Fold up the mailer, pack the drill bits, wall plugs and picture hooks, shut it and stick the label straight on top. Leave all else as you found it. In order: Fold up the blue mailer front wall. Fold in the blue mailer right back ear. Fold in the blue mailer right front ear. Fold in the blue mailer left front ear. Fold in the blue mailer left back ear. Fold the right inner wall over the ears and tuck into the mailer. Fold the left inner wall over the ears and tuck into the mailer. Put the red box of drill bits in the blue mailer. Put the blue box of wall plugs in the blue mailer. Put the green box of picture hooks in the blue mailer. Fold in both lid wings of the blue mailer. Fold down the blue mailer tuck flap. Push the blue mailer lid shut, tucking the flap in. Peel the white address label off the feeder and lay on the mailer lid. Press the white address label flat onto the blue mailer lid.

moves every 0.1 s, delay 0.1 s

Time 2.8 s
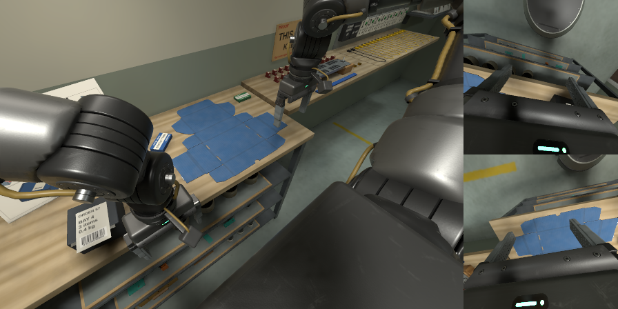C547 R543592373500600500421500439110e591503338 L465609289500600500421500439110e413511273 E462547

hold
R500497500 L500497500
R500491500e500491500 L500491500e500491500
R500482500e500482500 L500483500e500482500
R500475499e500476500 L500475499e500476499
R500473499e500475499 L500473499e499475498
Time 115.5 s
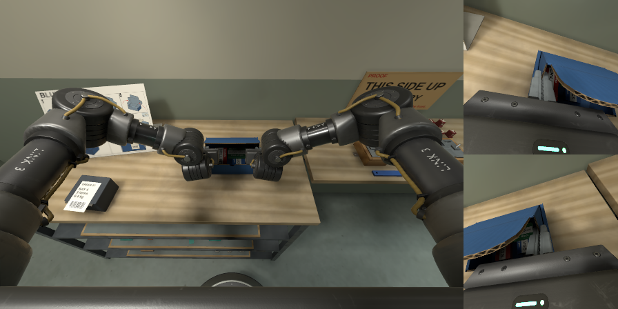C552 R523650372500558581600503497002e576569327 L472649373500558581600498501002e418570328 E500552

R501495494500500500522
R508489484 L500500500
R516485478499500501508
R524488483495502508500
R528495493492503515500e559481486
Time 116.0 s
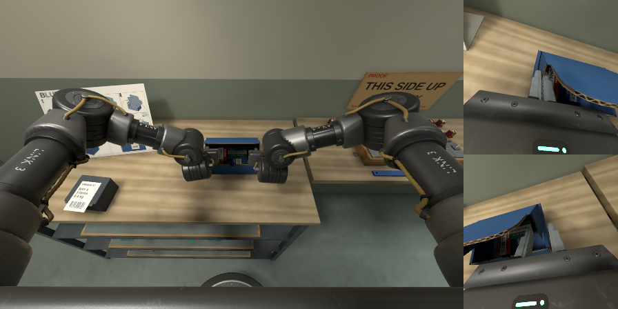C552 R527646367500559581600503498032e581571326 L472649373500558581600498501002e418570328 E500552

R526499499488504522509e570480478
R518499501485505530500
R508497502483506536509
R503497503481506538500
R500498503481506538509
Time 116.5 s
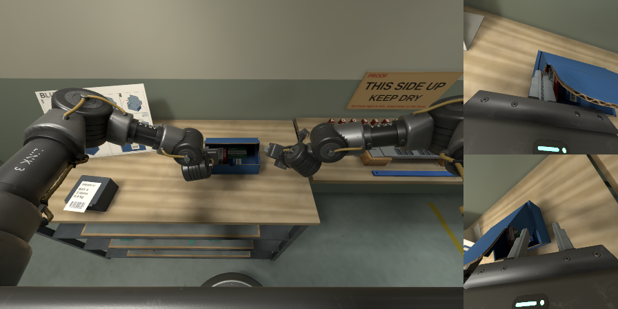C552 R536645365480571568590541484050e611566315 L471649373500558581600498501002e418570328 E500552

R498498503481506539500
R495499503481507539509e523516477
R493500503481507538500e514519482
R489501504481507538508e507525485
R488502505481506538500
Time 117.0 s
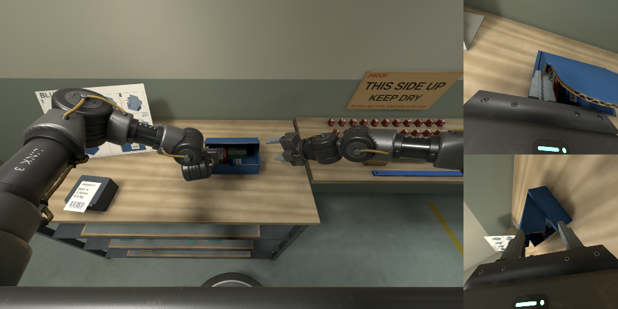C552 R535644367441563550545577455068e625572303 L472649373500558581600498501002e418570328 E500552

R485503507483506534504
R481506509487504525500
R477508511493503516500
R476509512
R482508509499501502497
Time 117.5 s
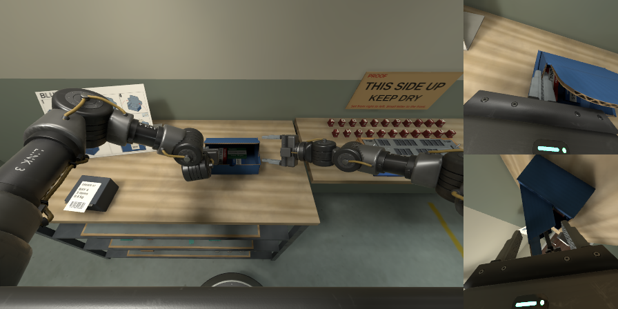C552 R526647371418539542501575433080e620588300 L472649373500558581600498501002e418570328 E500552

R490504505
hold
hold
hold
hold
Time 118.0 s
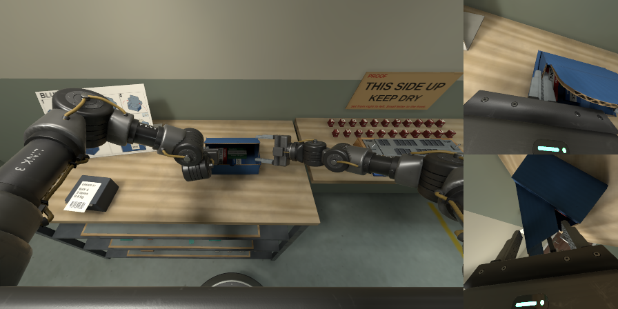C552 R522649373418538543499574433080e616590302 L472649373500558581600498501002e418570328 E500552

R500500500500500500497
hold
R500500500500500500497
hold
R500500500500500499497
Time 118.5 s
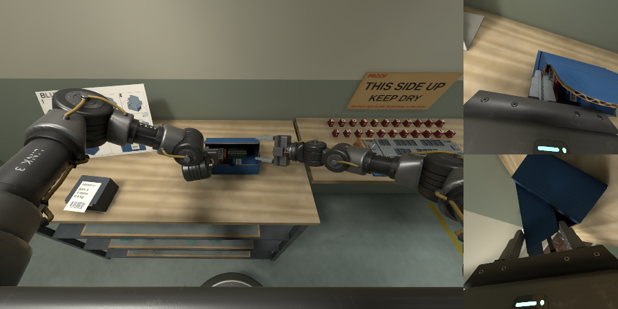C552 R522649373418538543499574433071e616590302 L472649373500558581600498501002e418570328 E500552

hold
R500500500500500500497
hold
R500500500500500500497
hold
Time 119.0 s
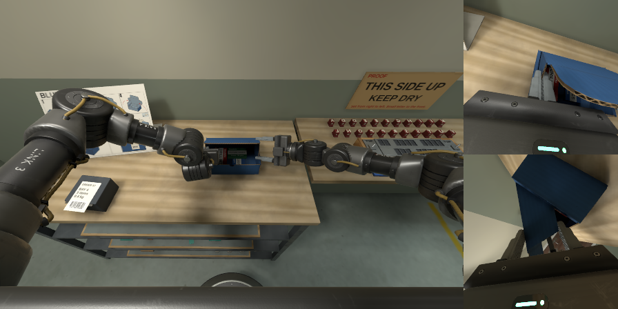C552 R522649373418538543499574433065e616590302 L472649373500558581600498501002e418570328 E500552

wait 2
L500500499500500499520
L500500498500499499500
L500498496
L499495493500500500515
L493489484e493509496
L485483477499499499507e492508497
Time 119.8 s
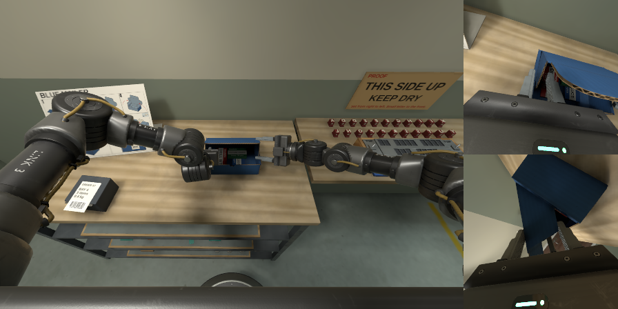C552 R522649373418538543499574433065e616590302 L471648371500558581600498502024e417571328 E500552

L474478484497494496500e492490501
L467473496495488491511e491464504
L472466504491480485500e497439507
Re500498502 L482458507487473481511e504423506
L492453508485470479500e508417500
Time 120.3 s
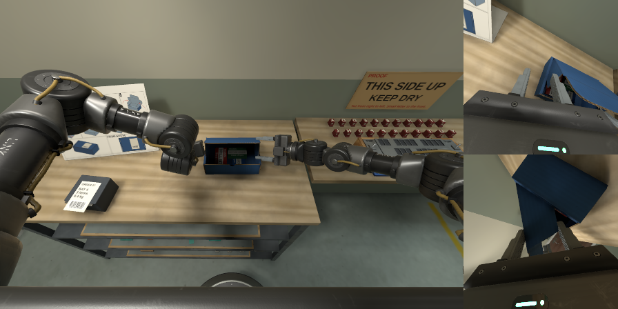C552 R522648373418538543499574433065e617590302 L459634366495566575596483522049e413560329 E500552

L498454508484468477510e504421493
L507466507485469477500e502446492
L517477507485469477511e508465494
L528488508485470477500e514485499
L536494508485470477510e515499502
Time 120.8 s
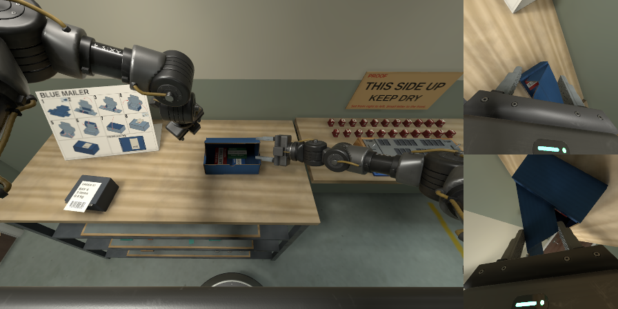C552 R522648373418538543499574433065e617589303 L462617370491586550559464572074e416529327 E500552

L539498507485470477500e514509504
L540499507485471477506
L543503507488475480500
L544509504491482486500
L539516500494490492500
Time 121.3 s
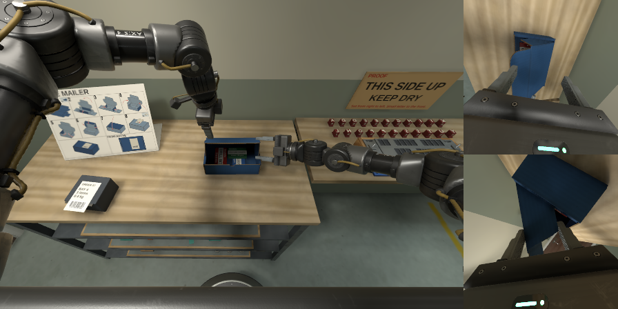C552 R522648373418538543499574433065e617589303 L483617373507596527504473596090e424533329 E500552

L528521496496497497500
L514526493497500499500
L504527491497501500500
L500529493496501500500
L499530496495501500500
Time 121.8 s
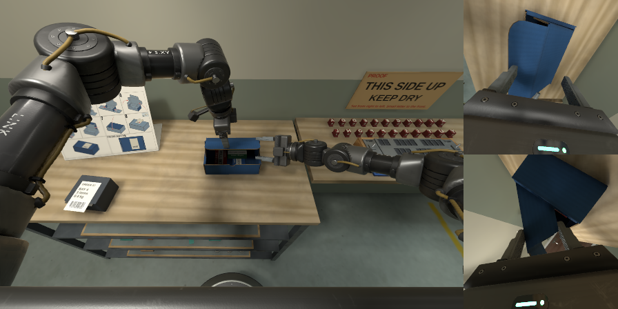C552 R522648373418538543500575433065e616590303 L493628371510598519498481598090e434542331 E500552

L499530502495500500500
L499530506496500500491
L500528509496501500500
L500526511496501500477
L500522513495501500500
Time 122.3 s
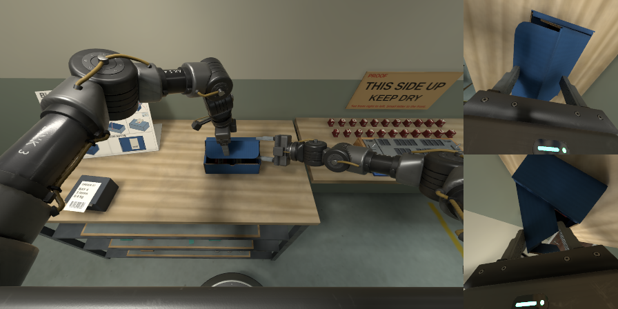C552 R522648373418538544499574433065e616590303 L493642371510599509499491600075e439552331 E500552

L499518513496501500500
L499514509
hold
hold
hold
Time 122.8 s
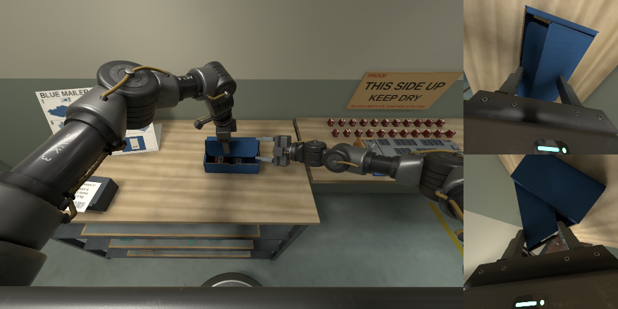C552 R522649373418538544499574433065e616590303 L493647376510599504500496600068e447557330 E500552

L498506500499500500497
L498505500499500500496
L499505500499500500509
hold
hold
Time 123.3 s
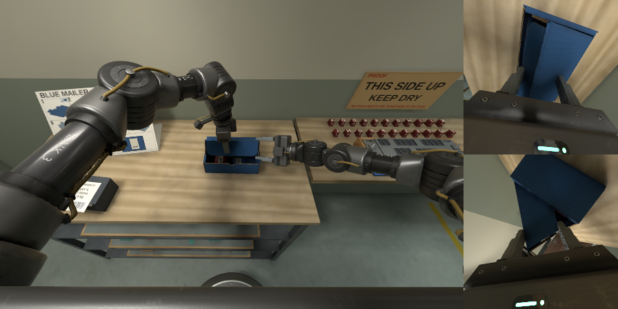C552 R522648373418538543499574433065e616590303 L493647376510599505499495600067e447557329 E500552

hold
R499499500500499500515
hold
hold
R499500500
hold
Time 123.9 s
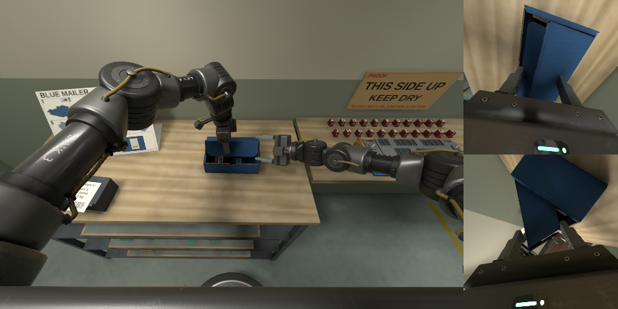C552 R522648373418538543500575433080e616589303 L493647376510599504499496600067e448557329 E500552

hold
R502501500
R505499498
R510496496
R517493493
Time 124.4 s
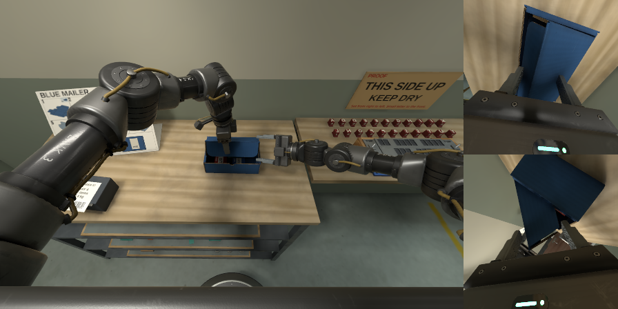C552 R523648372418538543500574433080e617589303 L493647376510599504499496600067e448557330 E500552

R521490490 L498506499502500500500
R522487489 L498510497507501500500e481499503
R521481490 L498512496510501500500e477501503
R519473491 L498512496511500500500
R515475493 L498512497512500500500
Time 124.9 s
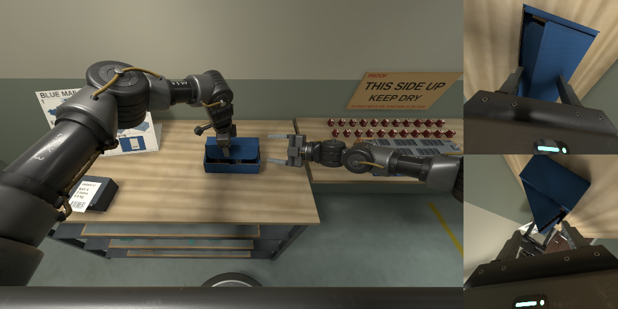C552 R533641367418538543500574433080e626584296 L493650375510598515500485599067e442557330 E500552

L499512497512500500500
R502497499 L499512498512500500500
L499512498512500500500
L499510497506500501512
L499506494496499503500
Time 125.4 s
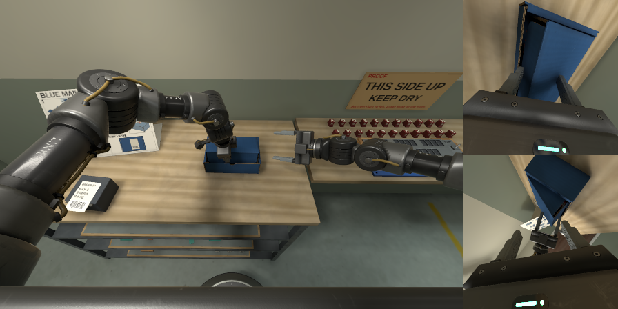C552 R536636365418538543500574433080e631580293 L493656373510593535499465594068e435561330 E500552

L500502492487498503519
L500501489482499502500
L499501489482501501512
R499500500 L499503489483502500500
L499505493486501500500
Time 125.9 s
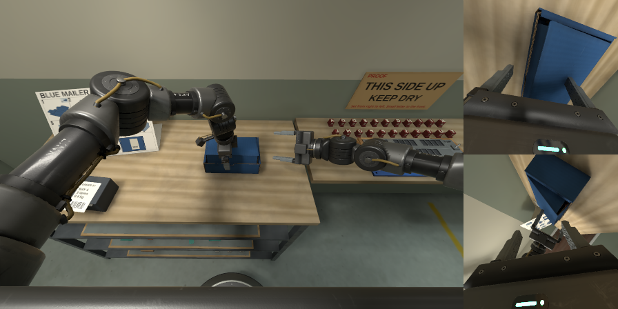C552 R536636365418538543500574433080e631580293 L493656369507599513499487599105e441562330 E500552

L499508495489500500500
L499510497493500500500
L499511498
L499510498
L499507499
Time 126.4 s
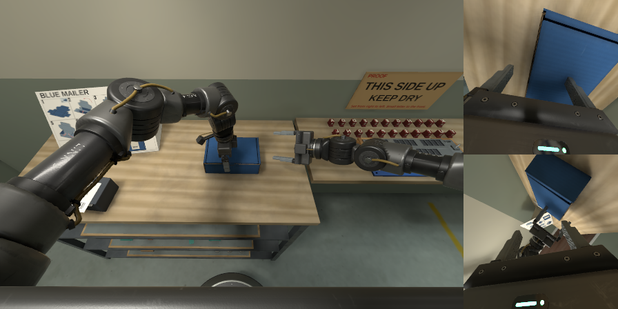C552 R536636365418538542500574433080e631580293 L493660367507600501500499600105e447565329 E500552

L499505499
hold
hold
hold
hold
L496488497499501500500
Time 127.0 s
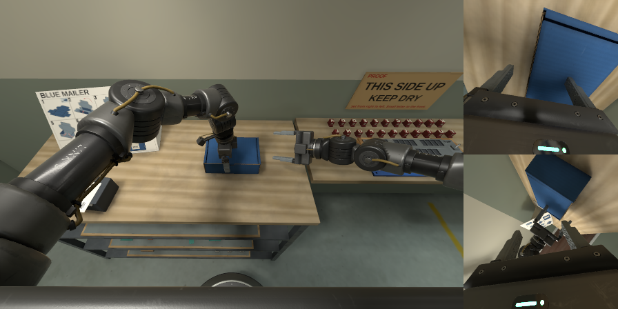C552 R536636365418538543500574433080e631580293 L493661368507600501500499600104e448566329 E500552

L489474495500501499494
L470472490502501498500e447474507
L450481482504502497490
L439489477505502496500
L437491476506502496495
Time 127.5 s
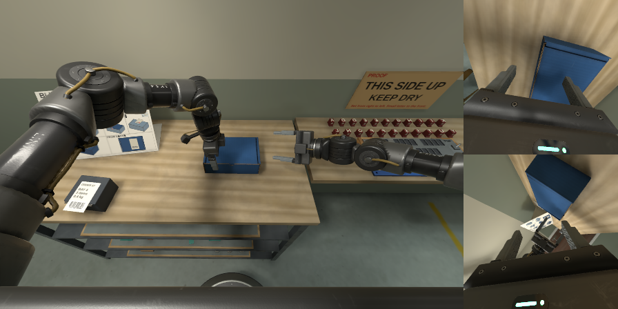C552 R536636365418538542500574433080e631580293 L479651362509599505502495600094e429558330 E500552

L438492475506503496500
L440492475505503496495
L441492475505503496500e430494470
L441493474505502497495e432493464
L439494473506502497500e432496456
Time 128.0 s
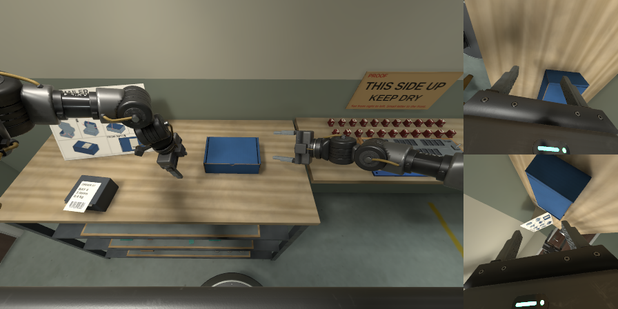C552 R536635365418538542500574433080e631580293 L448647350517598515506484599080e389555320 E500552

L439495473506502496496e434499448
L439496473506503496500e437500441
L441497473506503496494
L440497473506502496500
L440498474506502496495
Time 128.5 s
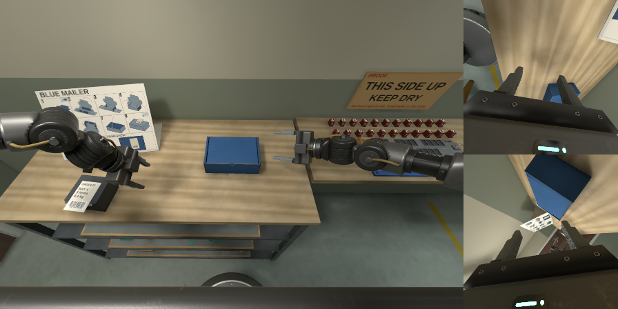C552 R536635365418538542500574433080e631580293 L418645337524594524508473596069e357554294 E500552

L440499474506502496500
L440500474506503497495
L439502475507503497500
L440504475507503496494
L440505476507502496500
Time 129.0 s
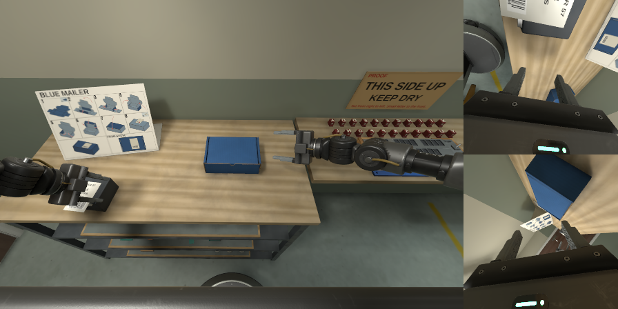C552 R536635365418538542500574433080e631580293 L388645324531589533510462592054e339555256 E500552

L440507477507502496495
L439510478507503496500
L443511481507503496500
L462508488505502497500
L486503495
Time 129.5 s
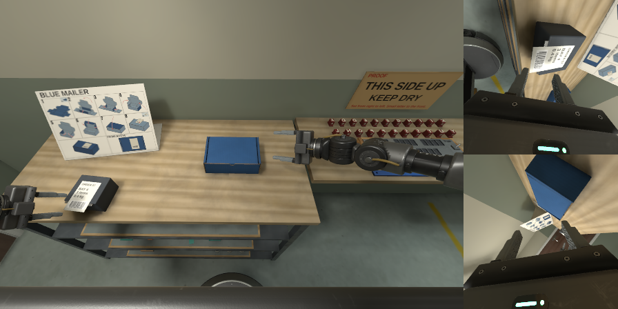C552 R536635365418538542500574433080e631580293 L358649313539582542511451586048e337554233 E500552

L499500500
hold
hold
hold
hold
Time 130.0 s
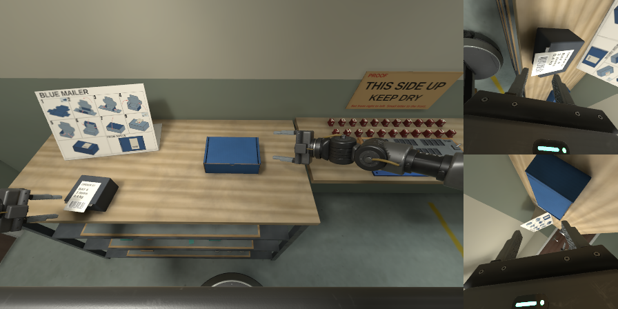C552 R536635365418538542500574433080e631579293 L357649313540581542511450586048e336554232 E500552

L500501501
hold
hold
hold
hold
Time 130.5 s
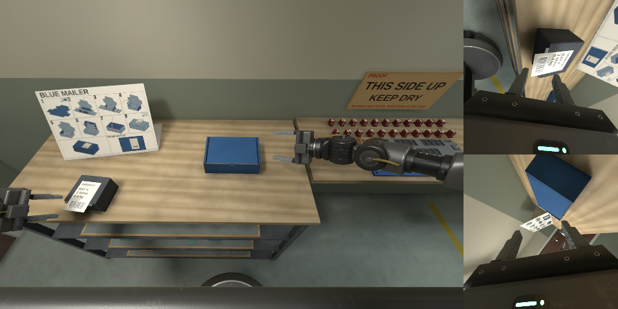C552 R536635365418538542500574433080e631579293 L357649313540581542511450586048e337554233 E500552

L505509503
L510518507
L512522510
L511521510500499500500
L509518508
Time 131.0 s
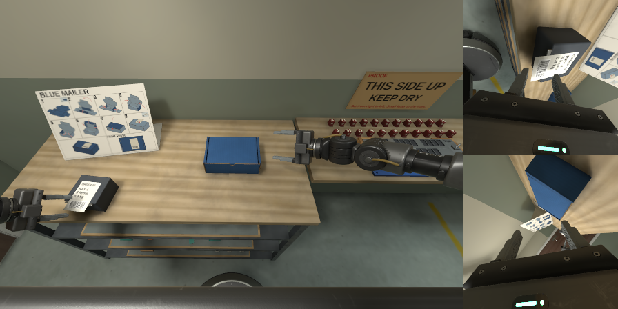C552 R536635365418538542500574433080e631579293 L360656316540581542511450586048e337556238 E500552

L507512506500500500484
L504502504500500500500
L501494502500500500468
L500489502
L501488504501500500480
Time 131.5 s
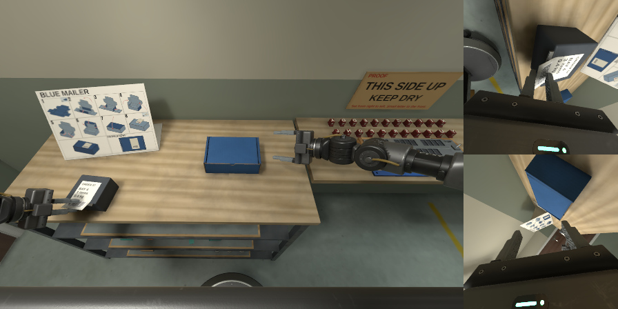C552 R536635365418538543500574433080e631580293 L363659318540581542510450586017e337557243 E500552

L501489502
L500492500
L500494498499500500500
L500496499
hold
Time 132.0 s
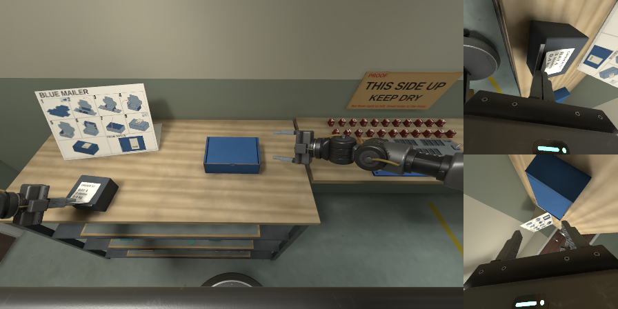C552 R536635365418538542500574433080e631580293 L363654319540581543510450586000e337556241 E500552

hold
hold
L500500501
R500500501500500500497 L500499501
R499501504502498497500 L500493501
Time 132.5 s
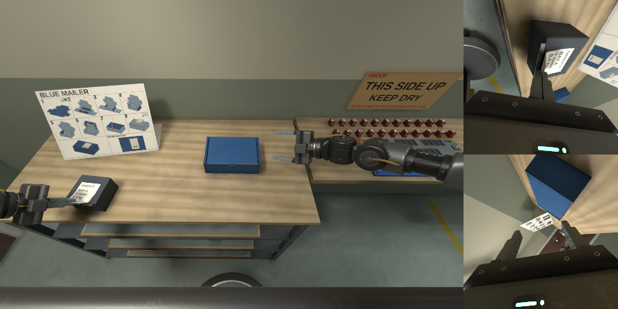C552 R536635365418538543500574433080e631580293 L363654319540581542510450586000e337556241 E500552

R497501507503495494500 L500484501
R497501508504493493497 L500474500
R497501508504493493500 L500464500
R497501508504493493497 L500457499
R497501508504494492500 L503455500
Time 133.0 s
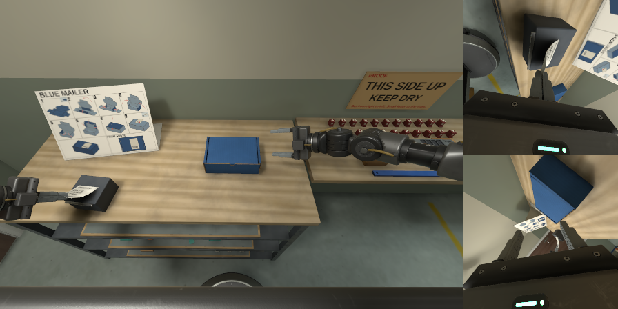C552 R535636369418544537514577438072e629577297 L363642319540581543510450586000e337554235 E500552

R497501508504494492497 L516460507501500500500
R497502509504493492500 L530469515502500500500
R497502509504493492497 L546481522502499500500
R497502509504493492500 L555491526503499500500
R497502509504494493497 L560496527503499499500
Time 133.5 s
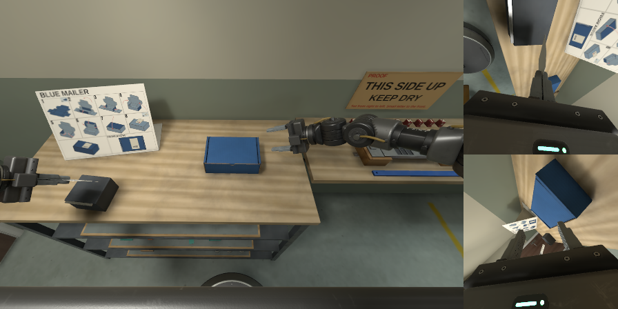C552 R534637373421553531531579446066e623573304 L376626325539580545510448585000e337553234 E500552

R497501509504494493500 L561497528504499499500
R497501509504493492497e486487514 L560497529504499499500e506501550
R497501509504493492500e486486513 L560498528503499500500
R497502508504493492497 L559497529503499500500
R498503508504494492500 L560499528503499500500
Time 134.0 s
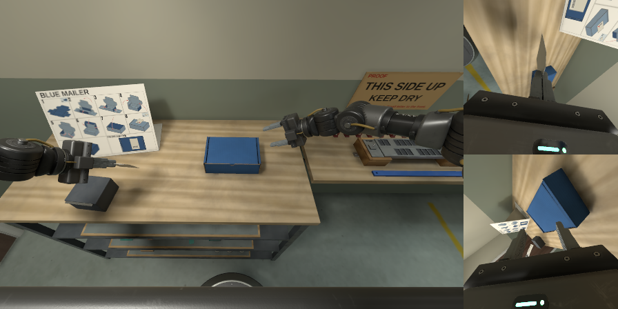C552 R532638377425561526547577456057e617567311 L407625339538577550508443582000e339554257 E500552

R498500509504493493497 L561499528504499499500
R498501509504493493500 L560500527504499499500e530503561
R497500509504493492497 L560500526504499500500e534501562
R497502508504494492500 L560501527504499500500
R498501509504494492497 L559503527503498500500
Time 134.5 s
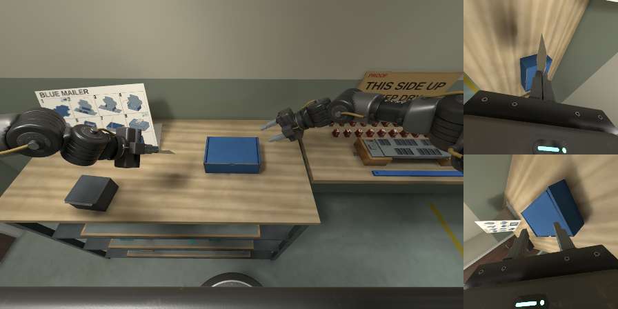C552 R531638382431569522562572468051e610562316 L437625353538574556506438578000e353555288 E500552

R498502509504493492500 L560504526503498499500
R498500509505493493497 L560504526503499500500e552506548
R498501509504494493500 L560506525503499500500e556507543
R498501509504494492497 L560507524503499500500e557508538
R498501509504493492500 L561509524503499500500e558512533
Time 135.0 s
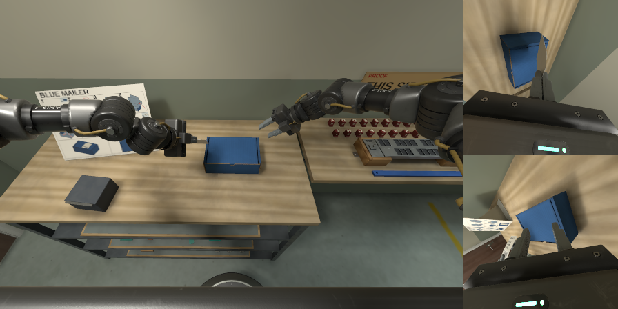C552 R530639387438576520573565481042e602558321 L467628367537571560504434575000e378559314 E500552

R498501509504493492497 L559510524504499500500e558512527
R497501509504493492500 L559512523504499500500e558514522
R497500509505493493497 L560514522503499500500e560517517
R498501508504494493500 L556514520503499499500e557515512
R499500505503496495497 L536509513e537510506
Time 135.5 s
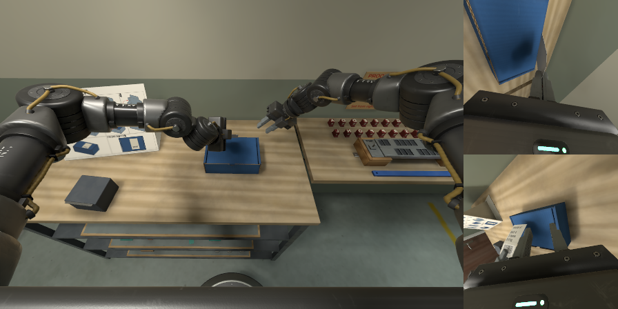C552 R529640391446582518583556495036e592555325 L498634378536567564502430572000e408565327 E500552

L513503505
R500499500500500500497 L499500501
L497500499500500500500
R499500499500501500497
hold
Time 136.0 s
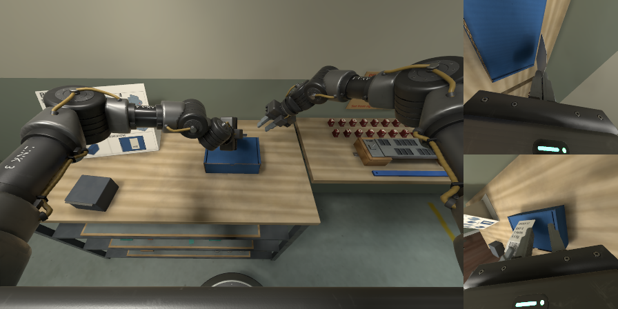C552 R528639392448583518584554498027e589554326 L504635380536566566502429571000e418568329 E500552

R501500500500500500497
hold
R499500500500500500497
R493503500 L499505496
R484508500500500500497 L500514490
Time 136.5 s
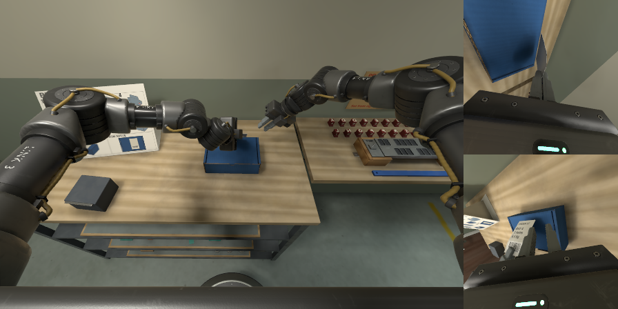C552 R528640392448583519584553498021e589554326 L504635380536566566502429571000e418568328 E500552

R476511500 L500521485
R473512500500500500497 L500522484500501500500
R473512500 L499520486
R474512500500500500497 L499519489
R474512500 L499518492
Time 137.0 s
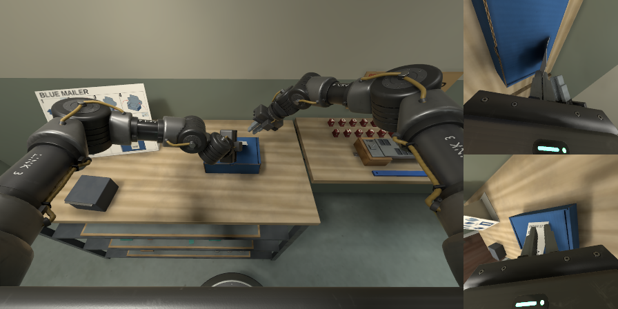C552 R516645392448583518584554498012e581558328 L504645374537566565502429571000e417574327 E500552

R475512501500501500497 L500516495
R474511501 L501514497e503505499
R474512500500500500497 L500513498
R480508500 L500508499
hold
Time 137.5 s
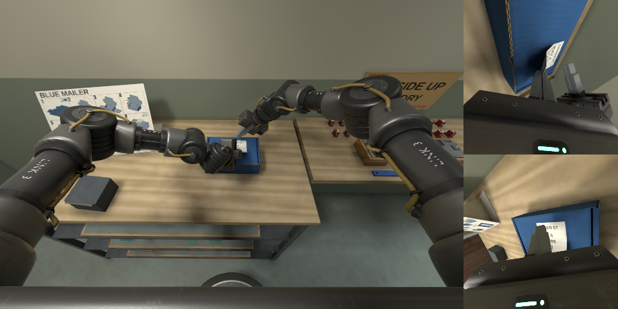C552 R503651393448583518584554497000e568564329 L504653372536566565502429571000e418579326 E500552

hold
L500500500
hold
R500500500
hold
